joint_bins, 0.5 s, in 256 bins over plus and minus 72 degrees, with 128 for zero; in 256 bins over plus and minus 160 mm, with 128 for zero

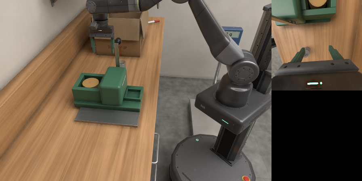R joints 49 50 46 7 85 -95, 461 -513 159, 8 8 -99, 72 -70 0, 84. Torso joints 479. Camera 908 359 662, -47 -63 -62, -80 60 -1

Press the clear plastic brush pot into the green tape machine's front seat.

138 119 155 134 107 146 195 128
